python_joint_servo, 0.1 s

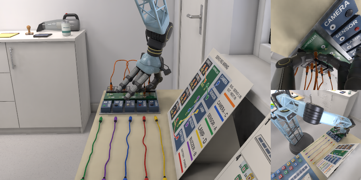R joints 19 83 55 82 122 -51 26, 756 245 44, -14 24 -96, -94 -35 5, 8, tips 0 -16 157, 30 124 157, 0 15 160, -30 123 159. Torso joints 580. Base. Camera 339 -862 463, 30 89 -33, 95 -33 -2
arm.servo_j([0.327, 1.454, 0.962, 1.424, 2.131, -0.891, 0.450])
arm.gripper.move(0.008)
arm.move_thumb(0.000, -0.016, 0.157)
arm.move_index(0.030, 0.124, 0.157)
arm.move_middle(0.000, 0.015, 0.160)
arm.move_ring(-0.030, 0.123, 0.159)
torso.move(0.580)
base.move(0.000, 0.000, 0.000)

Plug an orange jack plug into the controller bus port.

arm.servo_j([0.351, 1.429, 0.978, 1.436, 2.144, -0.914, 0.435])
arm.gripper.move(0.013)
arm.move_thumb(0.000, -0.020, 0.157)
arm.move_index(0.030, 0.125, 0.157)
arm.move_middle(0.000, 0.017, 0.160)
arm.move_ring(-0.030, 0.124, 0.159)
